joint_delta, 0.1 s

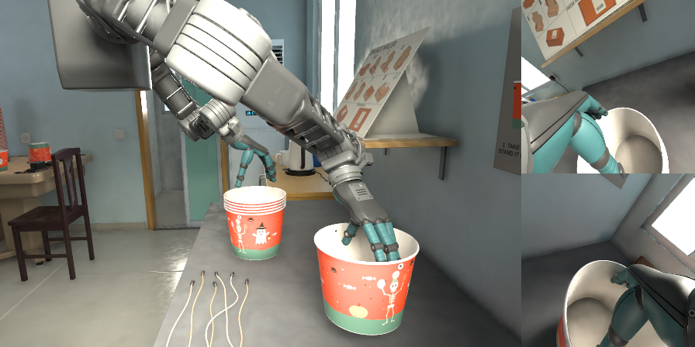R joints 45 61 -78 100 35 -91 134, 453 -427 160, 1 0 -100, 7 -100 0, 96, tips 10 -21 119, 23 117 119, 4 128 120, -16 126 112. L joints 33 17 -81 116 -2 -109 95, 348 -18 219, 0 0 -100, -95 -30 0, 96, tips 15 12 123, 21 -104 125, 4 -106 125, -13 -107 122. Torso joints 555. Base. Camera 101 -958 453, 26 94 -21, 96 -27 -2

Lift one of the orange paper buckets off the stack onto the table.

R481483525395533521527500t501493496i500502500m500504498r499504498 L500500500500500500500500t500500500i500498500r500500500
